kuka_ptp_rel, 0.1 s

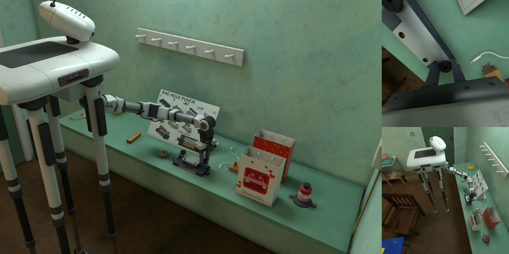R joints 15 66 78 87 115 100 -165, 534 -477 824, 0 1 -100, 92 -39 -1, 29. Torso joints 664. Base. Camera -727 -1129 1834, 75 44 -50, 53 -85 4

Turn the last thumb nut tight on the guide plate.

PTP_REL {A1 -0.19, A2 1.19, A3 1.35, A4 0.04, A5 -1.22, A6 -1.08, A7 11.90}
GRIP(0.2)
